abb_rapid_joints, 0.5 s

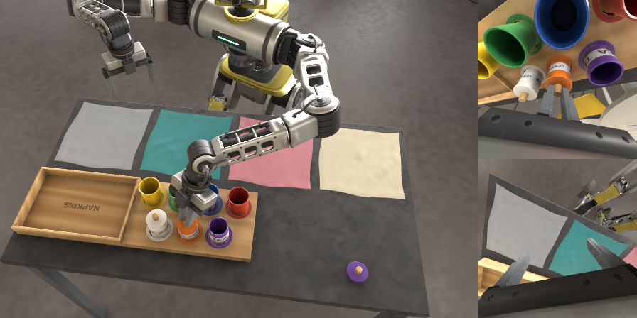R joints 100 55 -75 123 108 -106 11, 340 -200 172, 0 0 -100, -87 50 0, 110. L joints 106 33 -108 79 93 -65 35, 601 170 105, 37 -8 -93, 20 98 -1, 15. Torso joints 304. Base. Camera 902 507 1003, -49 -29 -82, -51 86 0
T_ROB_R: MoveAbsJ [99.8,54.8,-74.6,122.8,107.7,-106.1,11.1], vmax, fine, tool0;
T_ROB_R: g_MoveTo 110.0;
T_ROB_L: MoveAbsJ [106.3,32.9,-108.3,79.0,92.8,-65.0,35.2], vmax, fine, tool0;
T_ROB_L: g_MoveTo 14.5;
Set_torso [304.0];
Set_base [0.0,0.0,0.0];

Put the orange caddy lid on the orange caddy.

T_ROB_L: MoveAbsJ [106.4,33.2,-108.4,79.4,92.6,-64.9,35.4], vmax, fine, tool0;
T_ROB_L: g_MoveTo 29.2;
Set_base [-0.1,0.0,0.0];
